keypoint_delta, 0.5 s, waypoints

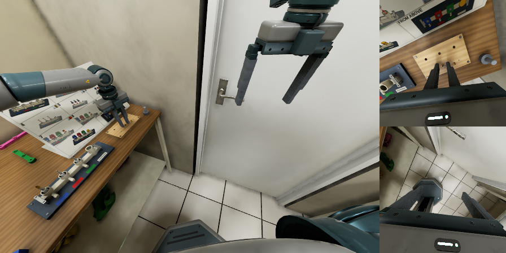R 204 198 298, 0 100 0, 100 0 6, 128. L -353 479 490, 0 100 0, 57 0 82, 23. Base. Camera 513, 0 72 70, 100 0 0

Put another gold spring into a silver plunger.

R500500500500500500500500500 L500504500493500491506500509 B500500500
